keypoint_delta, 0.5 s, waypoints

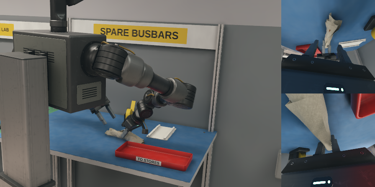R -59 604 1553, -46 81 36, -60 1 -80, 19. L -150 536 1596, 58 79 -17, 58 -25 78, 62. Base. Camera 1514, 1 23 97, 100 -4 0

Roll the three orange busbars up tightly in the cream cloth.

R501500501496500496503500505 L501501502500500499500499499 B500500500
